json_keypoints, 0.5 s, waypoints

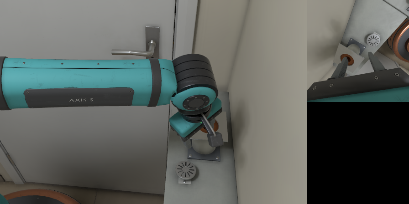R 574 -184 129, 26 7 -96, -96 -6 -26, 62. Camera 240 -509 739, 36 57 -74, 85 -53 0
{"arm": {"points": [543.4, -192.7, 244.9, 613.3, -181.8, 139.8, 534.8, -187.1, 118.6]}}

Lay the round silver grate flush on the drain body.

{"arm": {"points": [506.8, -182.0, 234.9, 573.1, -174.6, 127.2, 506.4, -219.5, 113.8]}}
